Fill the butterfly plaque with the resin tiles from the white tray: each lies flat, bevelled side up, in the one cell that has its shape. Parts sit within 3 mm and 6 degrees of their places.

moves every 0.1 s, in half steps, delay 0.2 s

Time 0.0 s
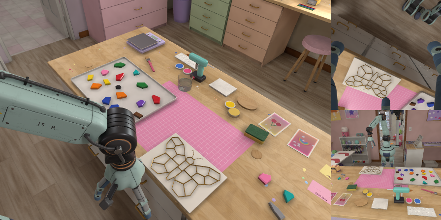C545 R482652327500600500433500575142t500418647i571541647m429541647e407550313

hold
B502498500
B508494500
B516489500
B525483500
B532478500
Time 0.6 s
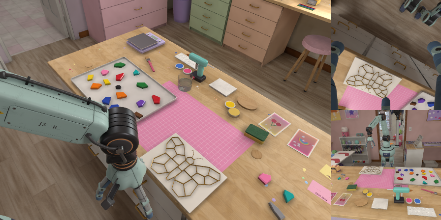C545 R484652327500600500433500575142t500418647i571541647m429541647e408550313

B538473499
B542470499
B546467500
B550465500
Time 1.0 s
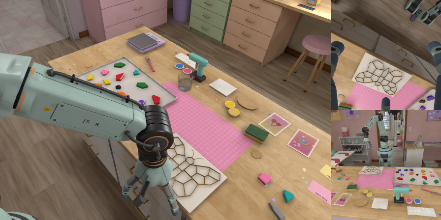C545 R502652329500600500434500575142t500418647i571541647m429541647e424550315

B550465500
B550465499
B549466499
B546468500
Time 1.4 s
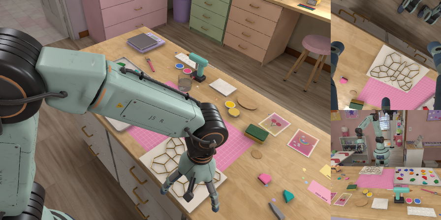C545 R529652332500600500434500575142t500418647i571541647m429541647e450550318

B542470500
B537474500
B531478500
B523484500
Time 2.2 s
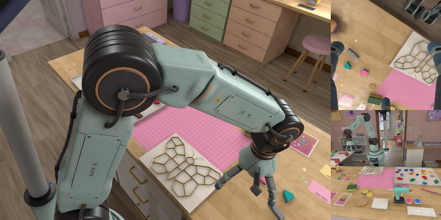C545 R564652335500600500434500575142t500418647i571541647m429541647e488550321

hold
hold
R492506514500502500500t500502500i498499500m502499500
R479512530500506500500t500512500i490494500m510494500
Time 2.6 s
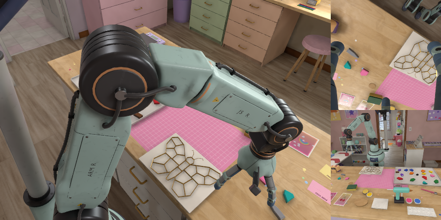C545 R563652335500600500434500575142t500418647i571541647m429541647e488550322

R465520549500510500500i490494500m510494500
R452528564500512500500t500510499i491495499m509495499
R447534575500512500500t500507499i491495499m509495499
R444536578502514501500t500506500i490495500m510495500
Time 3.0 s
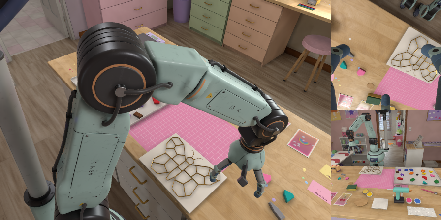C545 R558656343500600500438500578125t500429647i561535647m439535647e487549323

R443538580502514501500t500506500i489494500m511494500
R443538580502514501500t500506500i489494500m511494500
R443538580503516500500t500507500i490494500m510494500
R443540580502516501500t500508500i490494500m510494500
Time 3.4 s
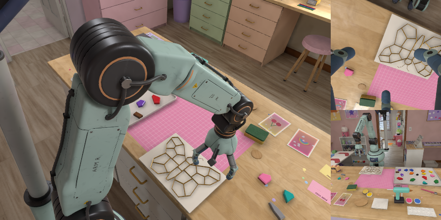C545 R546664360500600499446501584103t500437646i550529647m450529647e485549326

R444538578502514501500t500508500i490494500m510494500
R443540580502514501500t500509500i490494500m510494500
R443540580502514501500t500509500i490494500m510494500
R443538580502514501500t500511500i496497500m504497500
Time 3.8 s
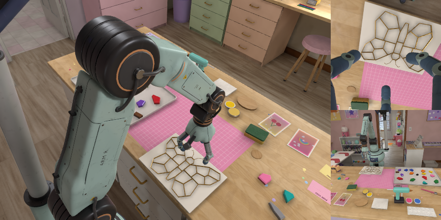C545 R533672377500600499456501590079t500446646i538522647m462522647e486551333

R443538580503514500500t500512500i496497500m504497500
R444538578503514500500t500512500
R443538580502516501500t500503500i493496499m507496499
R443538580502516501500t500512496i481489493m519489493
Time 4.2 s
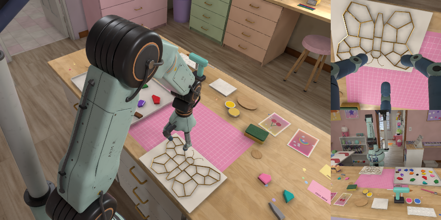C545 R520681395501600499466501594059t500460647i531518647m469518647e488555343

R443538580502514501500t500504499i495498499m505498499
R443538580502514501500t500513497i490494496m510494496
R446538579502514501500t500497502i510506503m490506503
R445538581502514501500
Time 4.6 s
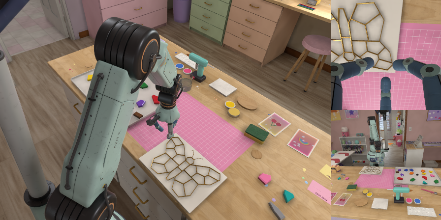C545 R508689412500600499477501597035t500469645i520511644m480511644e487562356

R444536578503514500500i510506503m490506503
R444536578503514500500
R444536578502514501500
R444534578502514501500
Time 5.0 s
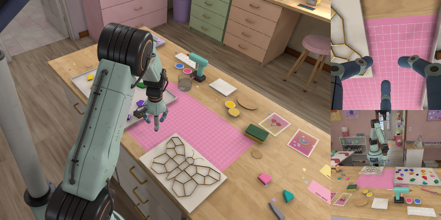C545 R495697429500600499488501599049t500467646i528516646m472516646e484571370

R444532578502514501500
R444532578502516501500
R447530575503514500500
R452526569503512500500
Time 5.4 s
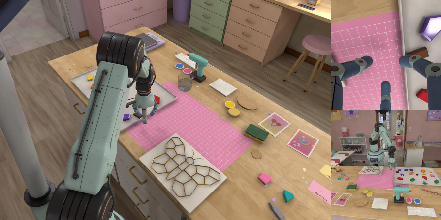C545 R483704446500600499499501600051t500466646i529517646m471517646e478582382

R461520553502510501500
R475514536500506500500
R488508519
hold
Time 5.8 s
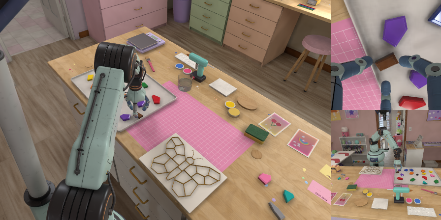C545 R473709460500600499508501600051t500466646i529517646m471517646e472594391

hold
hold
R502506497t500504500i496498500m504498500
R504514495
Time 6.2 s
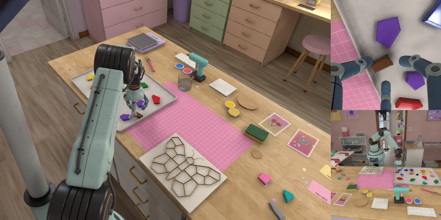C545 R472710461500600499508501600051t500466646i529517646m471517646e471596392

R504520495t500504500
R501520498t500504500i496498500m504498500
R500520500t500504500i496498500m504498500
R500516500t500504500i496498500m504498500
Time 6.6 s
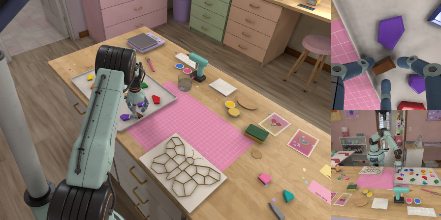C545 R473713460500600499508501600043t500470646i526515646m474515646e472597393

R500510500t500504500i496498500m504498500
Rt500504500i496498500m504498500
Rt500504500i496498500m504498500
Rt500504500i496498500m504498500
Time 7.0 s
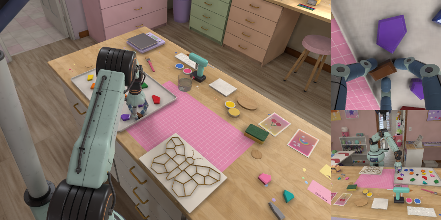C545 R473716460500600500508500600033t500476646i521512646m479512646e472599394

Rt500504500i496498500m504497500
Rt500501500i500499500m500499500
Rt500503499i496497498m504497498
R501498498t500506497i491495496m509495496
R500484500t500508496i489494494m511493494
R501468498t500508496i491495495m510494495
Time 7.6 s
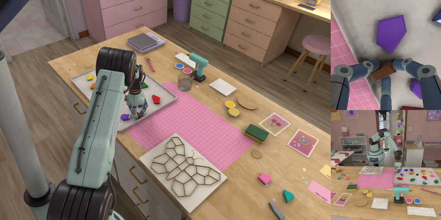C545 R473716460500600500508500600027t500479647i518511647m482511647e472599394

R506466492502496501500t500509496i494497497m509492495
R515470481502490501500t500509497i495497499
R529480459500480500500m508491496
R543484438498468499500i495497498m508491495
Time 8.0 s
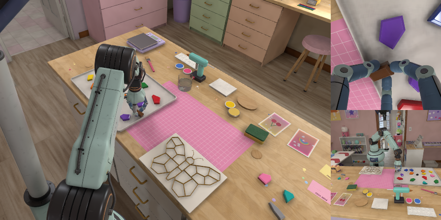C545 R473710460500600500507500600021t500480646i514508644m484511646e472595391

R557486420500460500500
R564488411500454500500
R567490408498452499500
R568492406498452499500m508490495
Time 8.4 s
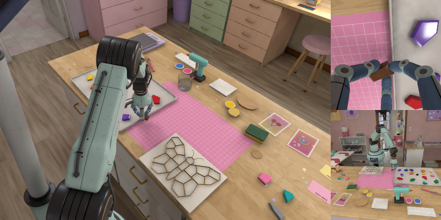C545 R482707447500600501485499599021t500480646i514508645m484511646e478585384

R568494406497452500500
R566498405497450500500
R565500406498450499500
R567502408498452499500i496498498m508489495
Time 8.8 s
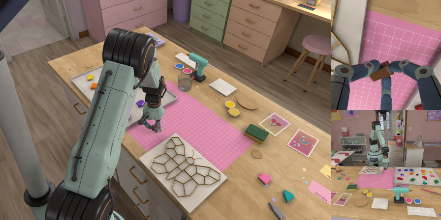C545 R497705427500600501451499587021t500480646i514508645m484510646e486575374

R568504406498452499500
R567508408498452499500
R564510411498452499500
R558512419498458499500i497498499m508489495
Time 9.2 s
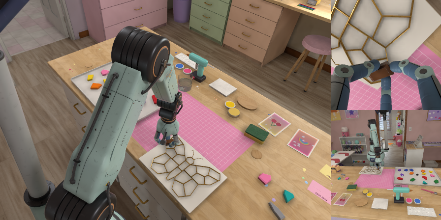C545 R512706406500600500423499563021t500480646i513508645m483510646e494570364

R545510436498468499500
R532508456498476499500
R516506479t500508497i500499500m507491496
R505502494500496500500t500507497i502500501m505493497
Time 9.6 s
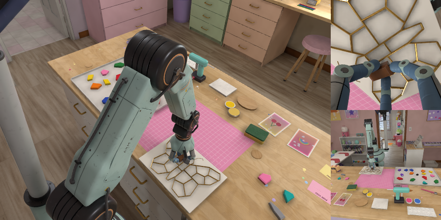C545 R524708389500600500407499537021t500480646i513508645m483510646e501569357

R500500500m506492496
Rt500508496i501499500
R498502499500500497500t500508497i495497497m507493496
R496506495502500491500t500505498i498499499m504496498
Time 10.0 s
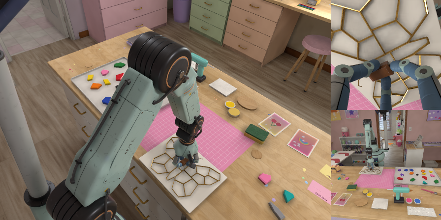C545 R527709386500600500405499531022t500480647i515509646m483510646e503569356

R492510494503498487500i499500499m504495497
R494512495503498490500i499500499m505493497
R495514496502498494500t500507497i497499498m506492496
R497514498i497498499
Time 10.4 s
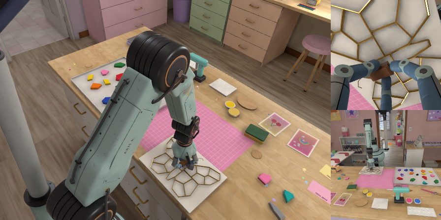C545 R526710385505600501405505530022t500480646i514508645m483511646e502569356

R499512502501500498500
R500508500i498498499
R500502500
hold
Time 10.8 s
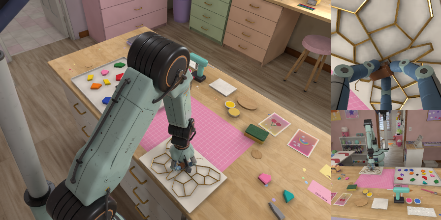C545 R525713385508600502405507530022t500480646i514508645m483510646e502570358

hold
R502500501496504499500
R503500502493506499500
R502500501496504499500
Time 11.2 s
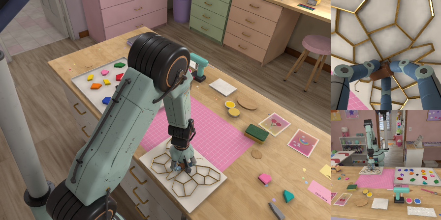C545 R525713385508600503405507530021t500480646i514508645m483510646e502570358

Ri499499499
hold
hold
Rt500504499i499499500m503496499
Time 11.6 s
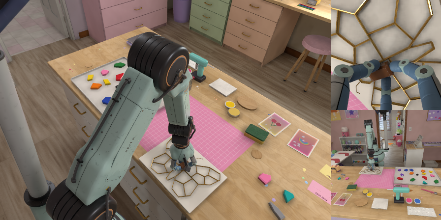C545 R526713385509600499406509532022t500480646i514508645m483510646e502571359

R500502500t500499500i499500500m500500501
R500500500t500498500i502501500m498501500
R500496500t500496500i504502500m496502500
R500486500t500490500i511506501m490505500
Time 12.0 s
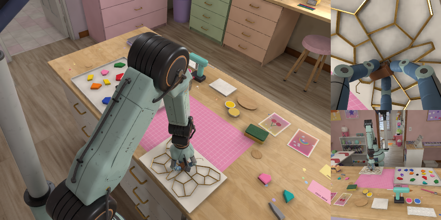C545 R526713385509600499406509532023t500479647i514508645m483511646e502571359

R501476498500502500500t500488500i512507501m489506500
R509474495500508500500t500491500i510506501m492504500
R520478490500518500500i506504501
R538486481499536502500
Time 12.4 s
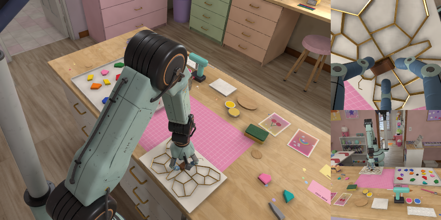C545 R526710385509600499406509533045t500468647i524514646m473516647e501569357

R556490470500552503500
R573492461500566503500i501501500
R583494455502578501500
R585496452502582501500
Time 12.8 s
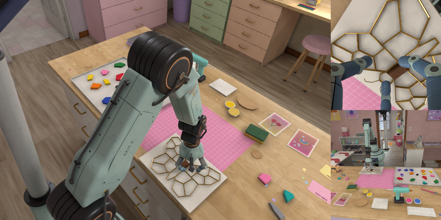C545 R536707380507600497421507560051t500466647i528516647m471517647e503568353

R586496451502582501500
R588498452500582500500
R587500453500580500500
R587500453502582501500
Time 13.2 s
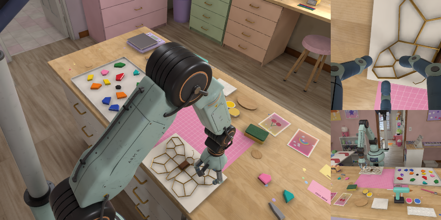C545 R554706369503600495471505595052t500466647i529517646m471517647e512570347

R585502452503582500500
R584506451501580498500
R585506452501582498500
R584506454502580497500
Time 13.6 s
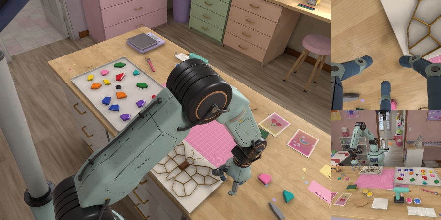C545 R573706359499600496532504595052t500466647i529517646m471517647e522576342

R586508451502582497500
R585510452502580497500
R584512454501580496500
R581512454500578497500
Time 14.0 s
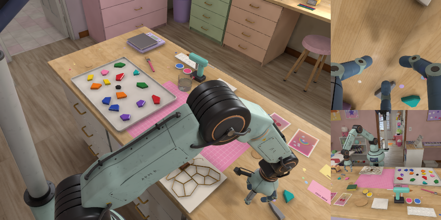C545 R592707349498600499581503558052t500466647i529517646m471517647e532584335

R574514456500572497500
R556514467501554496500
R539510479501538496500
R520504490500520497500
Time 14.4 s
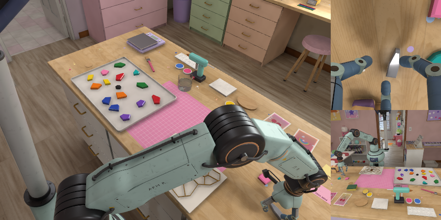C545 R607710340498600499599502511052t500466647i529517646m471517647e540595329

hold
hold
hold
hold
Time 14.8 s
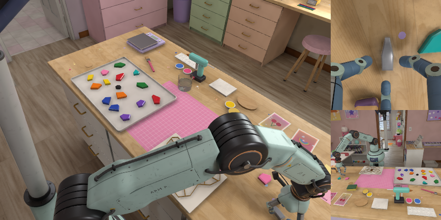C545 R613711338500600500600500493052t500466647i529517646m471517647e543599327

hold
hold
R497500500
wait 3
R504508498t500505500i496497500m504498500
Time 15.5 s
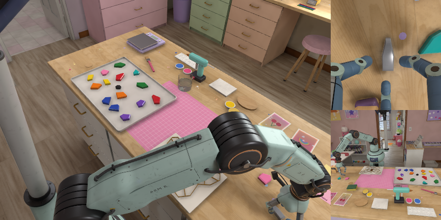C545 R612711338500600500600500493052t500466647i529517646m471517647e542599327

R507514498
R506518499t500505500m504498500
R503520500t500505500i496498500m504498500
R500520500500498500500t500505500i496498500m504498500
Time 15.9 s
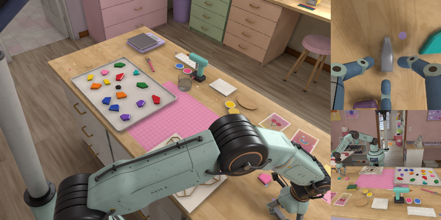C545 R613713338500600500600500493046t500469647i527515646m473516647e543600327

R500516500t500505500i496498500m504497500
R500510500t500505500i496498500m504497500
Rt500505500i496498500m504497500
R500500500t500505500i496498500m504498500
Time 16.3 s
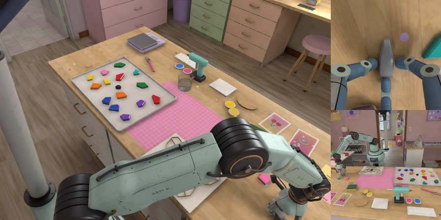C545 R613717338500600500600500494034t500476647i522513646m478513647e544603327

Rt500505500i496498500m504498500
Rt500501500i499499500m501500500
Rt500504498i495497498m505497498
Rt500507496i491494495m509494495
R500498500t500509496i488493494m511493494
R500484500
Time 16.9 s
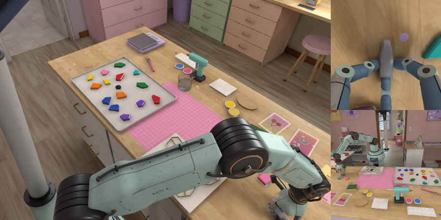C545 R613717338500600500600500494027t500480647i519511647m481511647e544603327

R499468502t500507497i491495496m508496496
R489466504500494500500t500505498i493496497m506497498
R476470512499486502500
R450478525499472502500
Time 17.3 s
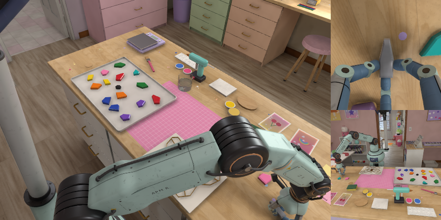C545 R613713338500600500600500494024t500481646i518511646m483510646e544601327

R425482538499458502500i494495497
R400484547496444502500
R388486552496438502500t500506497i493494496m508496496
R385488557496434502500t500507497i491494496m509495496
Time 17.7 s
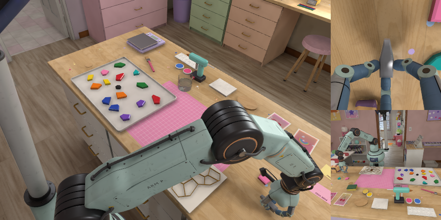C545 R603708343500600499599500515025t500481646i518511646m482510646e537591331

R383490556496434502500t500508496i490493495
R382494558496434502500t500508497
R380496556494434501500
R384498554496434499500
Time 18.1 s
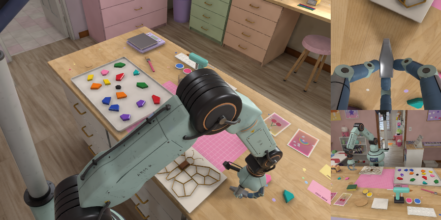C545 R578706354501600496580501560024t500481646i518511646m483510646e525577338

R383500556497432500500
R381502555497434500500
R381506555497436500500
R384508554498436499500
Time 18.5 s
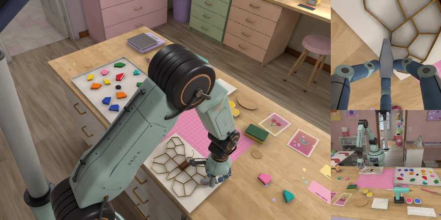C545 R552705366505600494540503591024t500481646i518511646m483510646e511569346

R396510549498442499500
R418510537498454499500
R445510525500470500500
R470506512502484501500
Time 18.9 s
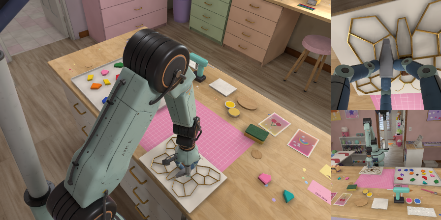C545 R527707377510599495494506600024t500481646i518511646m483510646e500566353

R490504503
hold
hold
R504506498499502502500
